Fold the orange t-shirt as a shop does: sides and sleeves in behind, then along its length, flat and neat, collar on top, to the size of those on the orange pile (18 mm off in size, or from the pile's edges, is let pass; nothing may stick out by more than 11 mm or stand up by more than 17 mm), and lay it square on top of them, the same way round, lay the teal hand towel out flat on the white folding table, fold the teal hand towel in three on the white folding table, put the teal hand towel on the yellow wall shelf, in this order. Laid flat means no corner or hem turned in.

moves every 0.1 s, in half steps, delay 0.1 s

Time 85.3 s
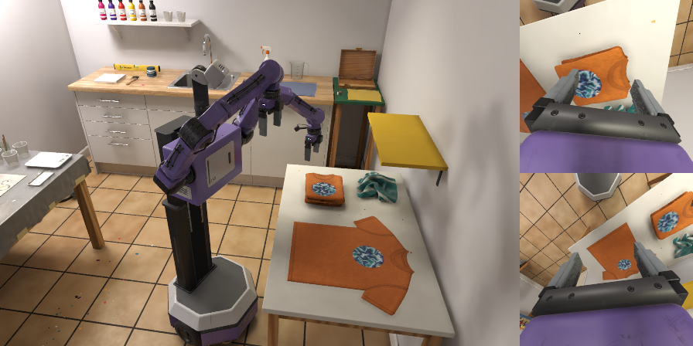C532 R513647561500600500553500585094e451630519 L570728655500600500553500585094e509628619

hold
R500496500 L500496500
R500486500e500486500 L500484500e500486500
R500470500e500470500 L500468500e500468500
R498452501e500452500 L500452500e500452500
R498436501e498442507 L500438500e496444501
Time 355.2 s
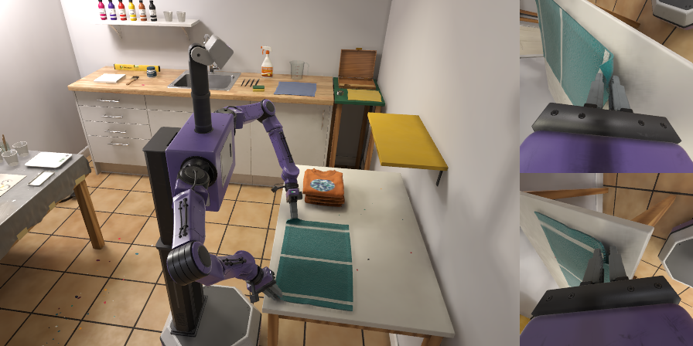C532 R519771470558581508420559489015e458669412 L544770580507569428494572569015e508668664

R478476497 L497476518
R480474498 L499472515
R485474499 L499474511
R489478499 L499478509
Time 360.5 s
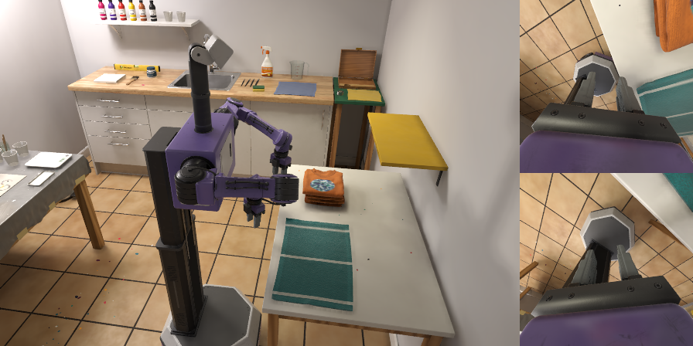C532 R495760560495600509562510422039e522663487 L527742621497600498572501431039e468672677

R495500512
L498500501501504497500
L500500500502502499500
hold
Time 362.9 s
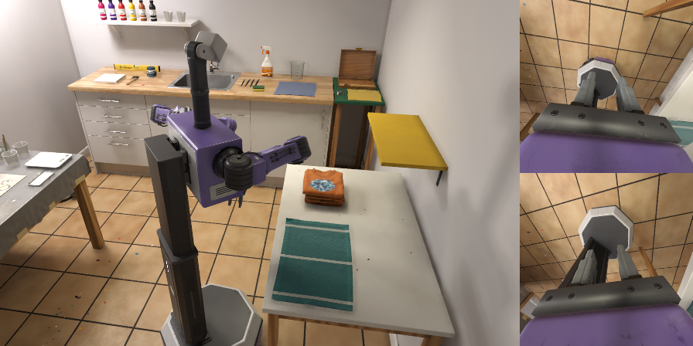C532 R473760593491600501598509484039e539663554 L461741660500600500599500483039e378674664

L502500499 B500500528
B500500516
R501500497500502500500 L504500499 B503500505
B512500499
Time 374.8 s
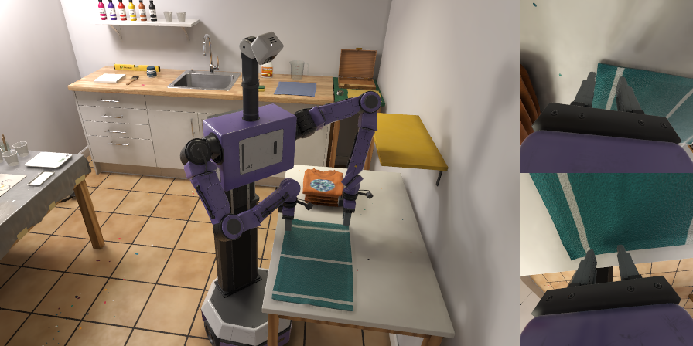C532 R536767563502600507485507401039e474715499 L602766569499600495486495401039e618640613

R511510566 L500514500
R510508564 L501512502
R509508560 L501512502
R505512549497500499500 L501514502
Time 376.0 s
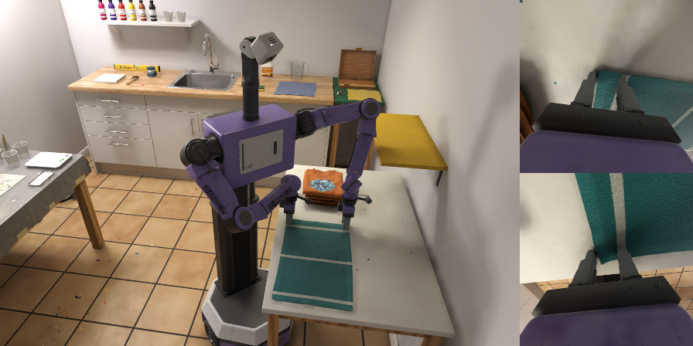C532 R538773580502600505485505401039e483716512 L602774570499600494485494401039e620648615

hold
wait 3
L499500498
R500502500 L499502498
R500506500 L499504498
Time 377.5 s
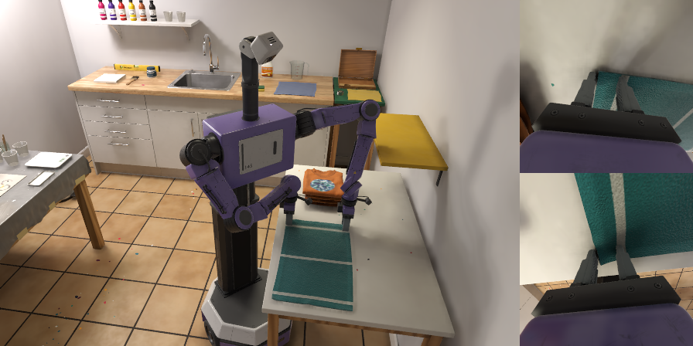C532 R538774580502600504485505401030e483716513 L602775569499600493485493401034e620650615

R499504492 L499504492
R499506492503500501494 L499504492500500500494
R499506490 L499504490
R499506490500500500495 L499502492500500500495
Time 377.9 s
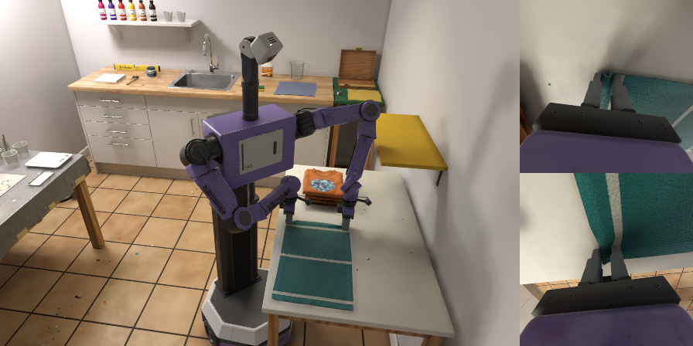C532 R538774579503600505485505401019e483717512 L602775568499600493485493401021e620650615

R499506490 L499504492
R499506490500500500495 L499504492502500499494
R498506488 L499504492
R498508488501500502496 L499504492503500501497
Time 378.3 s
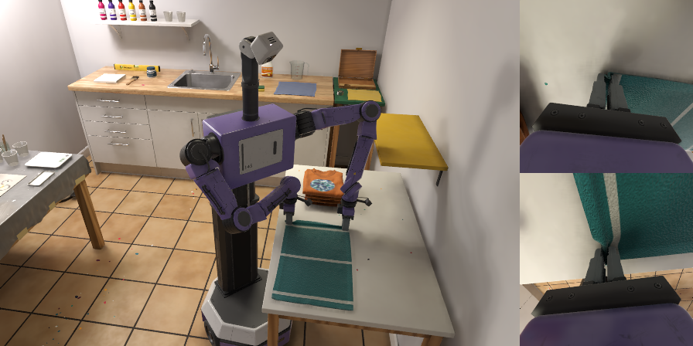C532 R538774578503600505485506401011e482717511 L602775567499600493485493401010e620650614

R498508488 L499504492
R499506490 L499504492
L500504494500500500500
R498508492
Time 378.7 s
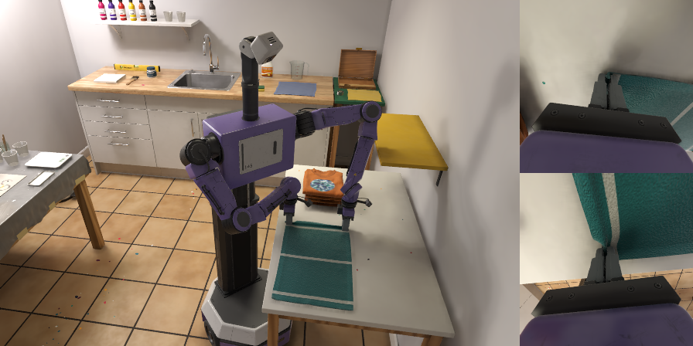C532 R538774577503600505485506401007e482716510 L601775565499600494485494401008e621650612

hold
hold
R499506496
hold
R499508496
hold
hold
R499506496
hold
hold
R499508496
hold
hold
hold
R499506496
hold
hold
R499508496
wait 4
R499506496
hold
R499508496
hold
hold
R499506496
hold
R499508496
hold
hold
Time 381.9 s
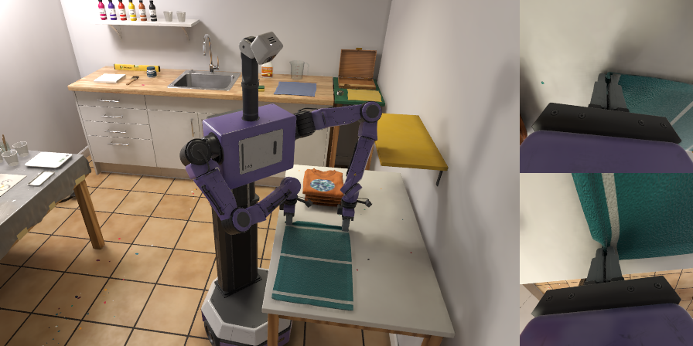C532 R538774576503600505485506401007e482716510 L601775565499600494485494401008e621650611

R499506496
hold
R499508496
hold
hold
hold
R499506496
hold
R499508496
hold
hold
hold
R499506496
hold
R499508496
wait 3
R499506496
hold
R499508496
hold
hold
R498506494 L503504497502500499500
L503502497504500499500
R497504490499502503500 L503500495508500498500
R496500487 L502496493511500496500
R494494481501502502500 L503490489515500495500
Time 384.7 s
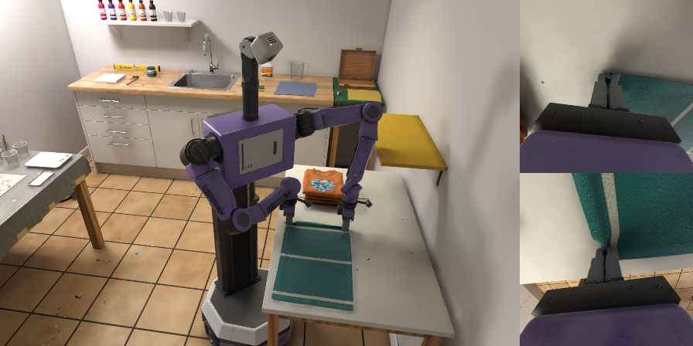C532 R538774576502600505485505401007e482716509 L601775565500600496485496401008e621650610

R495488477503500503500 L499486484519500494500
R493482473509500501500 L498480480520500491500
R493478471513500500500 L496476474520500491500
R492474469516500499500 L495472472520500491500
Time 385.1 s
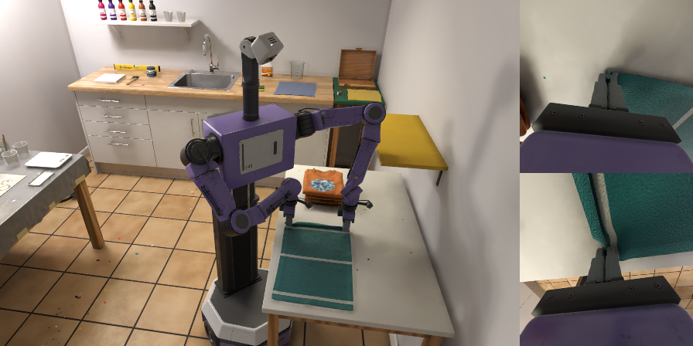C532 R537772572501600508485508401006e480716507 L601772562503600506485506401007e621647600

R492472469518500498500 L494470468521500493500
R494470468518500498500 L493468466519500494500
R493468466518500496500 L495468466519502494500
R493468466518500496500 L495468466517502494500e483482447
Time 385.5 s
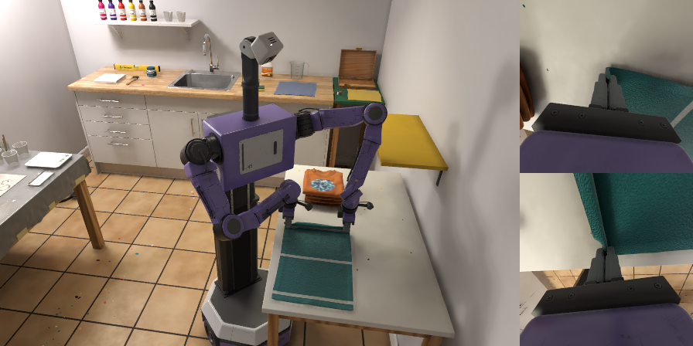C532 R536768567503598517485518403006e474716500 L600767557507598517486518403007e619642588

R493468466516500497500 L495468466517502494500
R493468466516500499500 L493468466516500497500
R493468466515500499500 L493468466516500497500
R493470465515500499500 L495470464514500498500
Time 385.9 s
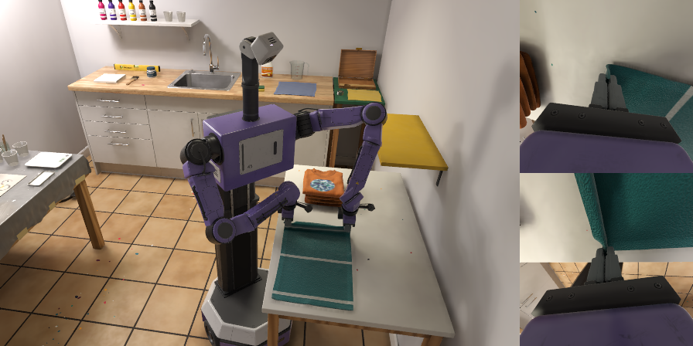C532 R535762562504596526485527405006e468715495 L600762552510596526485527405007e616639579

R493472465514500498500 L493472465514500498500
R495472464512500498500 L494472462512500498500
R495472464512500498500 L494472462512500498500
R494474462510500499500 L494472462510500499500
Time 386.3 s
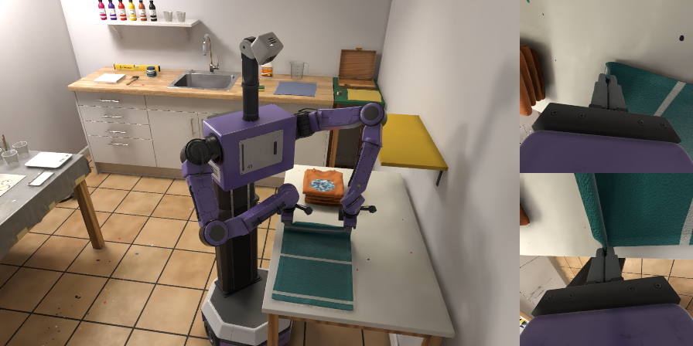C532 R534758556505594534485534407006e462714491 L599757546511594533486534407006e613637572

R492476461510500499500 L494474462511498501500
R492480461510500499500 L494480462511498501500
R492484461508500499500 L493486460509498501500
R493492460508500499500 L493494460508500499500
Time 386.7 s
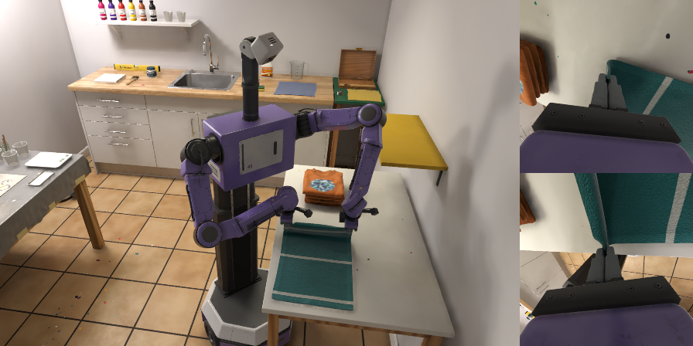C532 R533754549506592539486539409006e457713487 L598753540511592539487540409006e610636567

R493500460506500500500e468498493 L493502460506500500500
R493510460506500500500 L493510460506500500500
R492518461506500500500 L495516459e490532468
R492524461 L493522460504500501500
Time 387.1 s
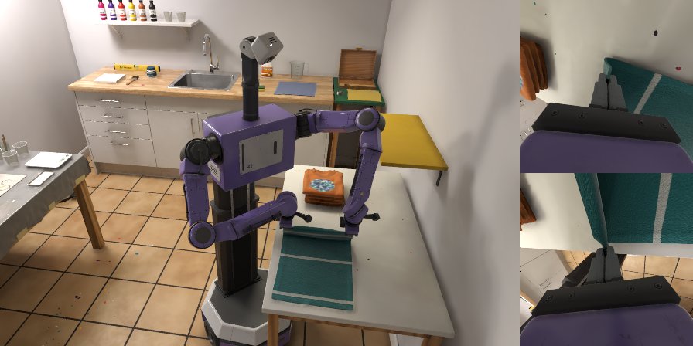C532 R532754543507590542486543411006e453712486 L596754533510590542487544411006e607638561

R492526461504500499500 L494526462505498503500
R492526461504500499500 L493528460
R493528460504500499500 L496528461504498501500
R492528461504500501500 L495526459504500501500
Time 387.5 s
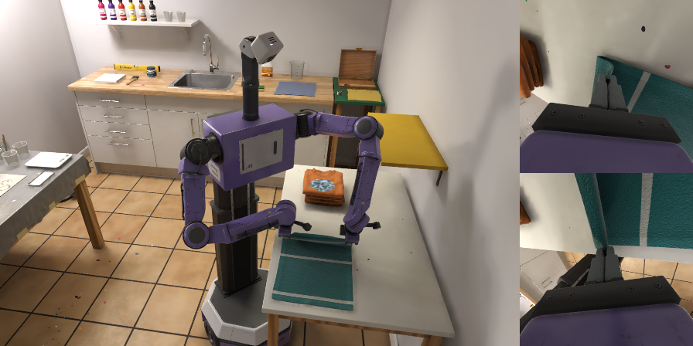C532 R531758537507589545486545412006e448712485 L595758527509589545487546412006e605644556

R494528462504500501500 L494526462504500501500
R492528463506500500500 L494528462504500501500
R492528463 L495530464504500501500
R493530465506500498500 L495530464504498501500
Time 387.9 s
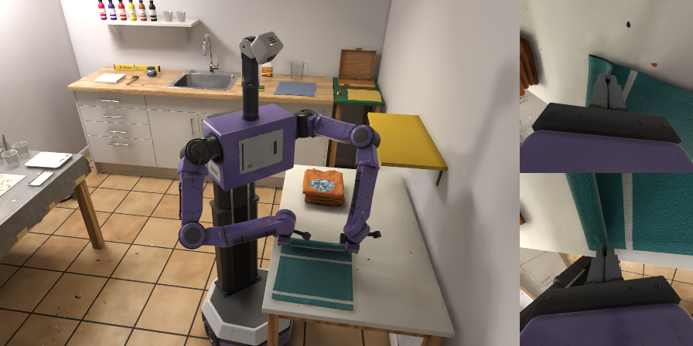C532 R530762530507588547486548413006e445711485 L594762521508588548487548413006e601651550

R493530465506500498500 L495530464504500501500
R493530465506500498500 L495530464504500501500
R493528466 L495528466504500499500
R495526470504500501500 L495526470504500499500
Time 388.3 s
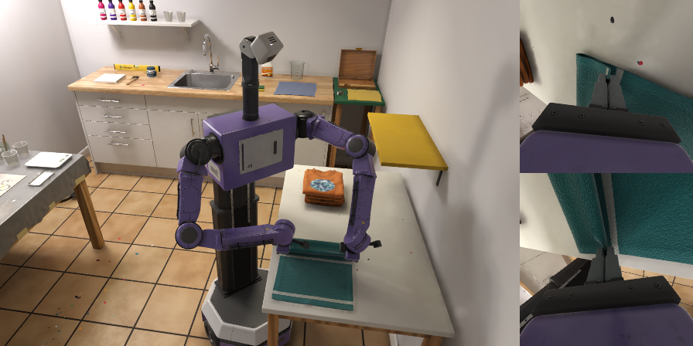C532 R529767525508586550487551415006e442711485 L593767515508586550487551415006e597658545

R494522475 L496522474504500499500
R496516480 L498516482
R496510487502500499500 L498510488502500499500
L500506494
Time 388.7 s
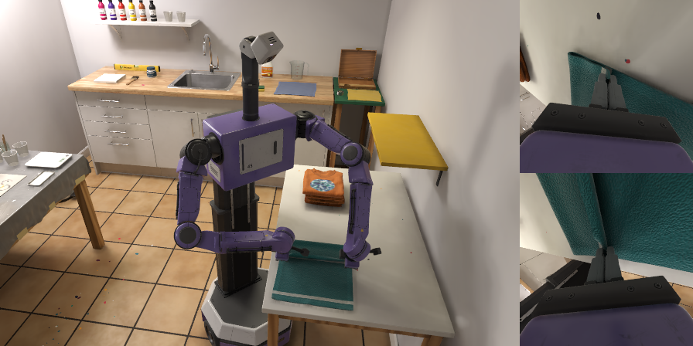C532 R528771520508585551486552416006e441711484 L593771511508585552487553416006e592664542

hold
hold
R500500500 L500500500
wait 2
R499500498504500501500 L499500496504500499500
R500500494506500500500 L498500494506500498500
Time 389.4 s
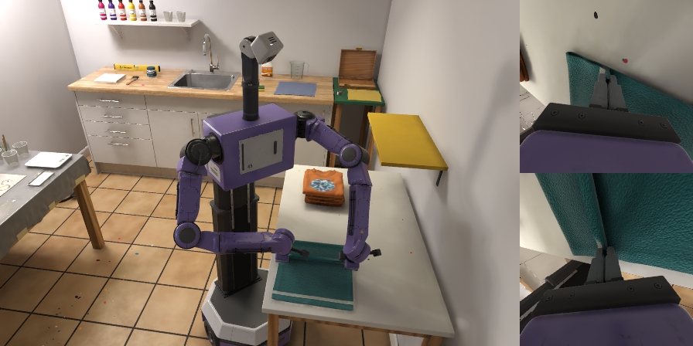C532 R528771520508585552487553416006e441711484 L593771510508585552487553416006e591666541

R498500488512498498500 L496500489512500498500
R499500484514498498500 L497500484514500498500
R497502484516498497500 L494500483514500498500
R498502488512500498500 L496500487512500498500
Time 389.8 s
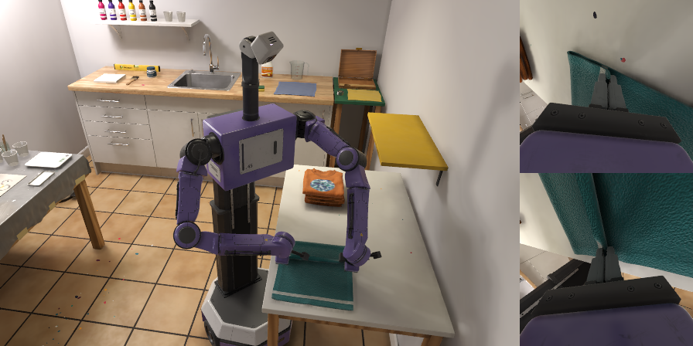C532 R528771518509582556488557419006e441711484 L592771509508582557488557419006e588669540

R500500494508500499500
L499500496504500499500
hold
hold
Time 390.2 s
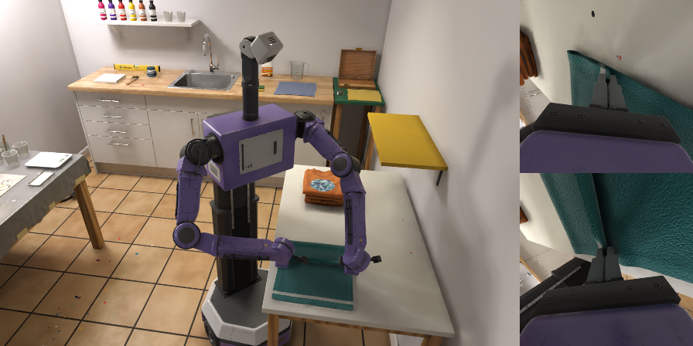C532 R528771517509579561488561422006e441711484 L592771507509579561488561422006e584674538

hold
R499498503500500500505 L499498503500500500505
R499496504500500500508 L499496504500500500508
R500496506 L502494506
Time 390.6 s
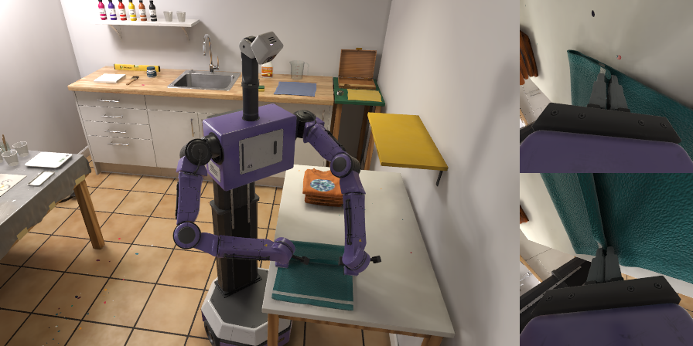C532 R528771517509579561488562422014e441711484 L592771507509579561488562422015e583674538

R500496506500500500507 L502494508500500500507
R500496506 L501496508
R502494506500500500507 L501496508500500500507
R502494506 L501496508
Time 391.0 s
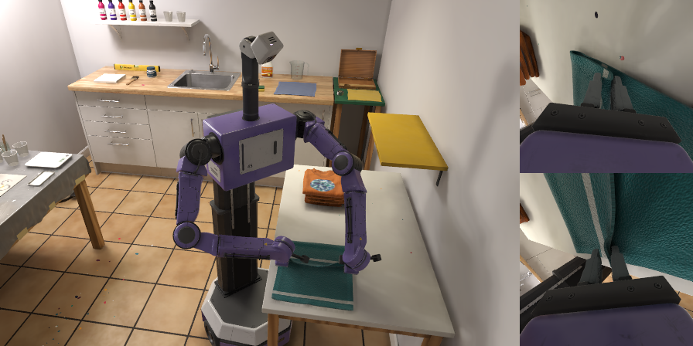C532 R528770518509579561488562422028e441711484 L592770508509579561488562422028e585672538

R502494506 L502494506
hold
hold
hold
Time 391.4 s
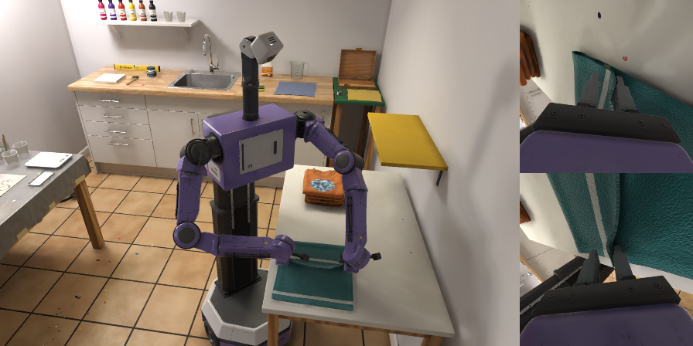C532 R528770519509579561488562422028e441711484 L592769509509579561488562422028e586671539

hold
R499500498 L499500498
R498500494 L498500494
R498498486e498502501 L498500486
R497498478498500501500 L495498478498500501500
R495498470 L495498470
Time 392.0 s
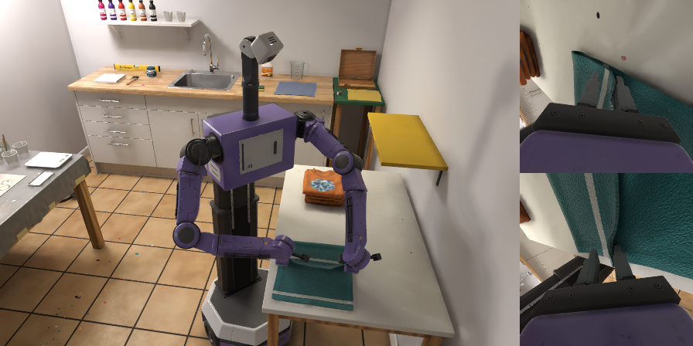C532 R528769518509579561488562422028e440711484 L592769508509579561488562422028e585671538

R493498465496500501500 L495496464496500501500
R493498460496500499500 L493498460496500501500
R493496458494500500500 L493496460494500500500
R492494456490500501500 L492494456490500501500
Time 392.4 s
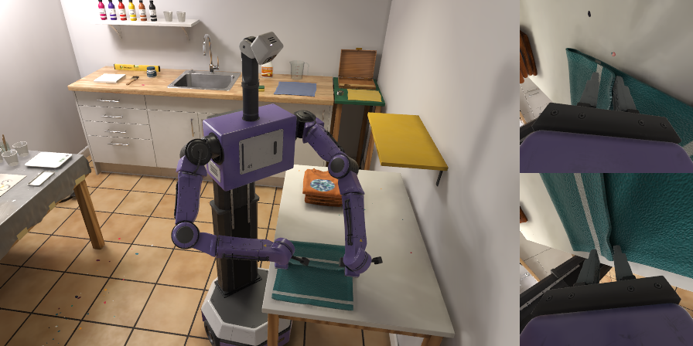C532 R527769512509580559488560421028e440710483 L591769502509580559488560421028e581675537

R492490454486500502503 L492490454486500502503
R490484451482500502500 L489486447480500502500
R489480447478500503504 L488482445476500504500
R488478443474500504500 L489478440473500502500
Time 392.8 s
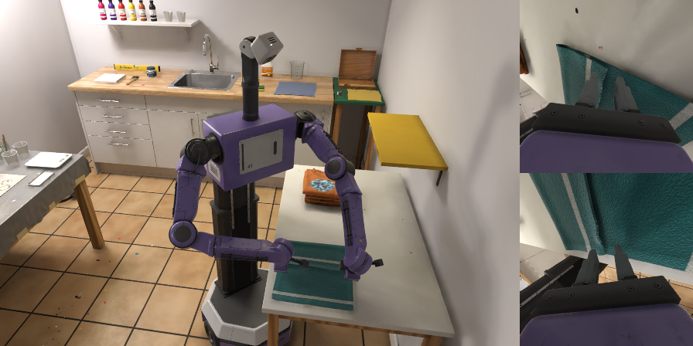C532 R526767504508585553487553416033e439707480 L589767494508584553488553416031e578676536

R487478441470500505500 L487478439472500505503
R487482439468500506500 L487480435470500505500
R486486437468500506500 L487486433468500506500
R485494433470500505500 L486494431468500504500
